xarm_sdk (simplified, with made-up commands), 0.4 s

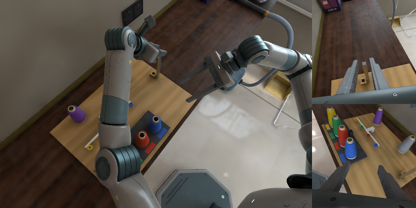R 520 -225 196, 35 61 -71, 86 -50 0, 74. L 709 -268 231, 1 -71 -71, -100 -1 0, 30. Base. Camera 408 118 791, 24 -33 -91, -72 -69 6
right.set_servo_cartesian([519.7, -225.0, 195.7, -179.7, -44.9, 59.6])
right.set_gripper_position(492)
left.set_servo_cartesian([708.6, -268.0, 231.1, 179.8, -45.0, -89.2])
left.set_gripper_position(197)
base.move(0.0, 0.0, 0.0)

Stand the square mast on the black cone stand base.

right.set_servo_cartesian([519.9, -225.1, 195.6, -179.7, -44.9, 59.5])
left.set_servo_cartesian([708.5, -282.7, 167.4, 179.8, -44.9, -88.8])
